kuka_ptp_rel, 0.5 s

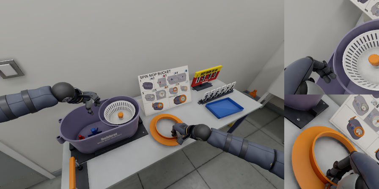R joints 27 60 -57 110 34 -45 37, 478 -252 23, 0 0 -100, 94 33 0, 0, tips 15 42 123, 24 55 125, 5 56 124, -10 40 64, -21 40 57. L joints 90 52 -98 106 60 -56 51, 583 200 216, 0 0 -100, -97 23 0, 46, tips 15 -16 125, 24 -77 125, 6 -77 126, -10 -41 66, -21 -39 59. Torso joints 740. Base. Camera 134 -9 675, 76 -8 -65, -11 -99 0

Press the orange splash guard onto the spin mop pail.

R: PTP_REL {A1 4.79, A2 4.86, A3 3.04, A4 8.57, A5 7.23, A6 -7.16, A7 -0.74}
R: SET_ring({ring_x 0.1, ring_y -0.1, ring_z -4.2})
R: SET_little({little_x -0.4, little_y 0.1, little_z -1.5})
L: PTP_REL {A1 0.99, A2 -4.37, A3 1.62, A4 -9.58, A5 12.36, A6 4.82, A7 -20.33}
L: GRIP(45.9)
